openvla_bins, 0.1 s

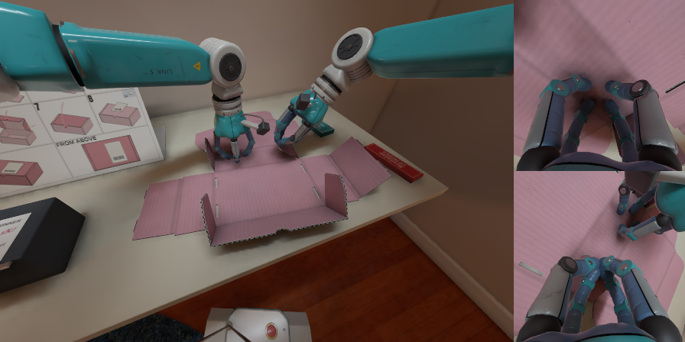R 61 -79 432, -58 63 52, -13 -70 70, 3, tips 0 -8 122, 6 0 123, 0 9 123, -6 0 123. L -56 -45 459, 3 69 72, 22 70 -68, 24, tips 0 19 123, 22 0 123, 0 -19 123, -18 0 123. Base. Head 2 46. Camera 313, -3 -69 -72

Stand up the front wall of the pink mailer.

135 119 120 128 129 130 0 128 128 128 128 128 128 128 128 128 128 128 128 128 128 128 128 128 128 72 128 128 128 128 128 128 128 128 128 128 128 128 128 128 128 128 128
